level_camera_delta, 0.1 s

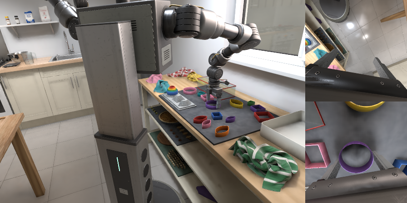R 352 555 1149, 0 100 0, 34 0 -94, 94. L -456 90 1394, 0 100 0, -92 0 39, 110. Base. Camera 589, -3 40 91, 100 8 0

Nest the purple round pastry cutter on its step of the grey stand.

R499494501500500500494 L500500500 B500500500
